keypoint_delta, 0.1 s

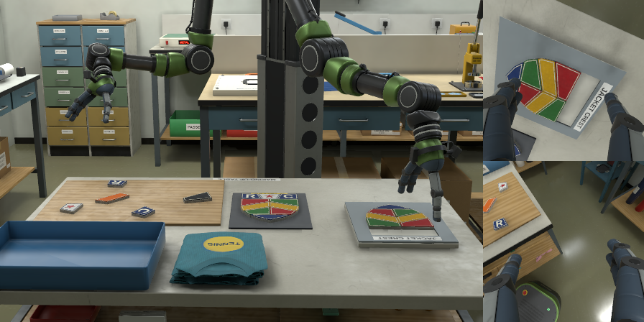R -489 438 2057, -30 76 -58, -87 2 49, 126, tips 0 -75 146, 12 74 147, -12 74 147. L 411 505 1439, -4 99 13, 26 13 -96, 126, tips 0 73 146, 12 -72 147, -12 -72 147. Base. Camera 1435, 0 27 96, 100 0 0

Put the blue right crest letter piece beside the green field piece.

R500500500 L492492493496489496512516463t500490500i500510500m500511499 B500500500
